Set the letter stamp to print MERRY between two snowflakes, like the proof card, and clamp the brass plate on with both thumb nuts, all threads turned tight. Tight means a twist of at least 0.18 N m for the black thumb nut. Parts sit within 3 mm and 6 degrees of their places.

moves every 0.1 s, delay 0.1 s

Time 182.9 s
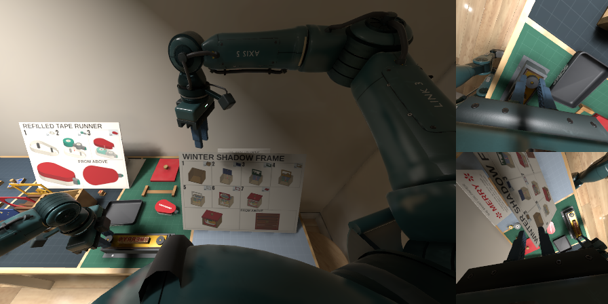C543 R483570333500600500470500405026e558514323 L403639292500600500471500596023e372565226 E483543

L500501499500558500500
L500501500500558500500
L500501500500558500500e499494503
L500501500500558500500
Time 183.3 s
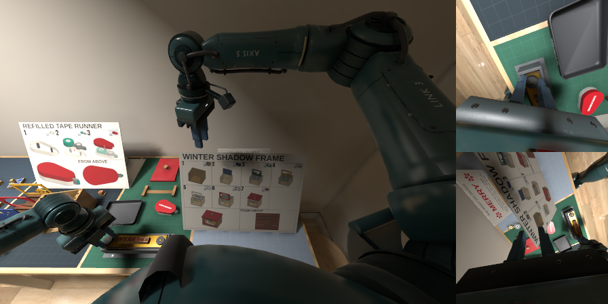C543 R483570333500600500470500405026e558514323 L403639292500600501561499579023e372564227 E483543

L500501499500558500500
L500501499500558500500
L500501500500558500500
L500501500500558500500
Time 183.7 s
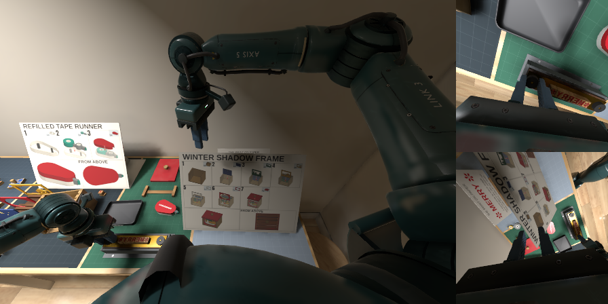C543 R483571333500600500470500405026e558514323 L403640292500600500600500507023e371562227 E483543

L500501500500558500500e498494502
L499501500500558500500
L499501500500558500500
L499500500501557500500
